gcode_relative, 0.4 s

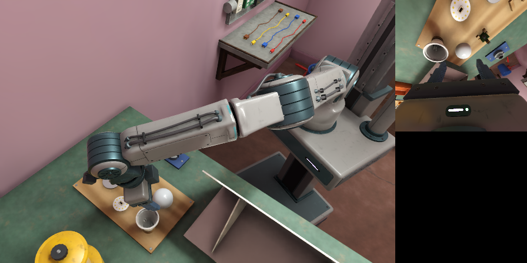R 660 14 102, -37 -1 -93, -34 -93 15, 74. Camera 791 342 738, -39 -53 -75, -85 52 9

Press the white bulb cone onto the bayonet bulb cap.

G91 G1 X15.0 Y17.3 Z-4.2 A2.6 B-8.9 C11.1 S73.6
